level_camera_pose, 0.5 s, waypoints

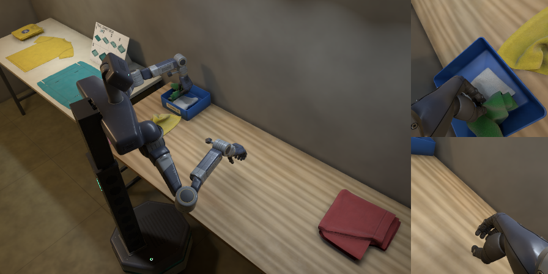R 69 1367 1240, 3 100 4, 61 -5 79, 23, tips 15 28 124, 21 66 125, 4 66 126, -13 66 122, -27 68 110. L -244 1404 1892, -39 85 36, -62 -53 58, 3, tips 14 -33 126, 22 -50 126, 5 -52 126, -12 -48 122, -28 -49 109. Base. Camera 2305, -4 69 72, 100 6 0
R517842560503600504561495579023t500500500i500500500m500500500r500500500l500500500 L439851723461585536438447558003t500500500i500500500m500500500r500500500l500500500 B500500500

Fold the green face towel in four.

R517842560503600504561495579024t500499500 L444856719461584537438446557000t505462483i496520490m499510495
